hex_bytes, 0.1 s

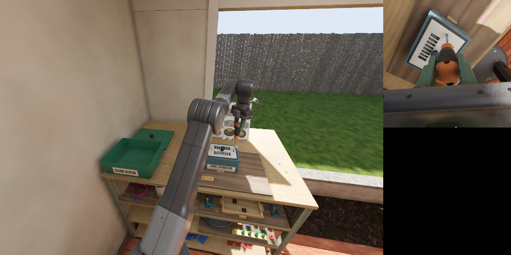R 264 432 715, 0 100 -1, 48 0 -88, 31. Camera 1577, 0 52 86, 100 0 0

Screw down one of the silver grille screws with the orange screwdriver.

7FF8088017F4806A72CE5
